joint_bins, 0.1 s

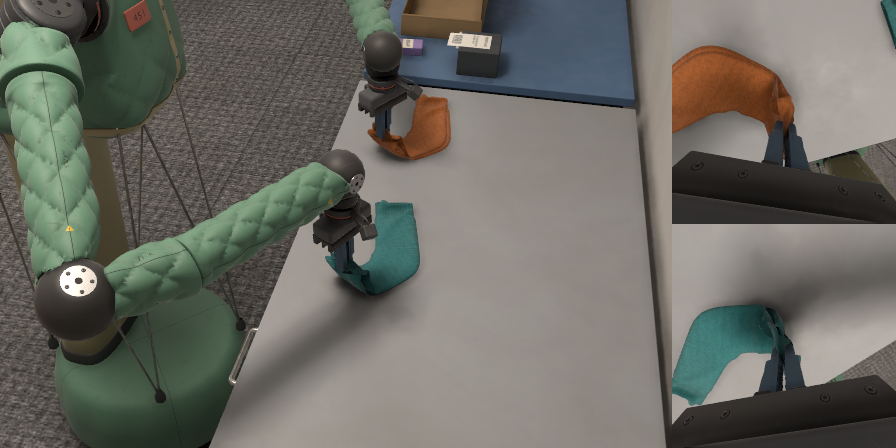R joints 54 56 -71 120 66 -87 88, 631 -241 849, 3 4 -100, -45 -89 -5, 5. L joints 53 54 -72 125 63 -93 35, 592 221 849, 3 4 -100, -53 -85 -4, 5. Torso joints 715. Base. Camera 960 -1402 1919, -22 74 -63, 96 28 -1

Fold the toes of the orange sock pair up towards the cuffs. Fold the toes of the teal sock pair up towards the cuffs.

133 122 128 128 130 123 119 10 129 133 133 128 134 127 135 0 128 128 128 128
